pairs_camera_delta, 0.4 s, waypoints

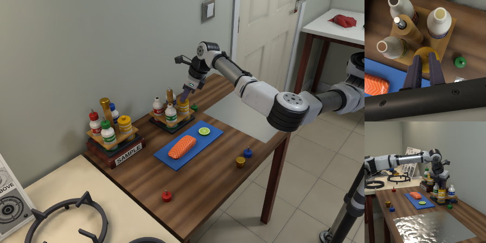R 5 -96 1132, -38 66 64, 23 -61 76, 13. Base. Camera 735, -5 -79 -62

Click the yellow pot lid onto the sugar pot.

position x=+1 y=+13 z=+11 grip=-7 | base forward=+0 left=+0 turn_left=+0.0
